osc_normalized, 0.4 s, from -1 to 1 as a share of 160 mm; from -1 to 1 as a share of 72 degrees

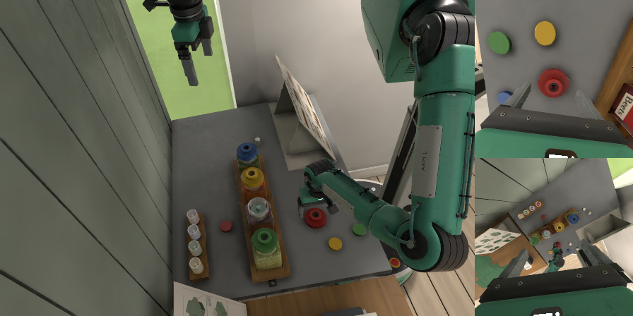R 593 188 613, 0 0 -100, -20 -98 0, 110. L 308 268 60, 0 1 -100, 99 15 0, 92. Base. Camera 430 874 1062, 11 -65 -75, -99 -2 -13

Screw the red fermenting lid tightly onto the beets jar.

[0.000, 0.000, 0.000, 0.000, 0.000, 0.000, -1.00, 0.001, -0.012, -0.080, 0.000, 0.002, 0.002, -0.68, 0.000, 0.000, 0.000]
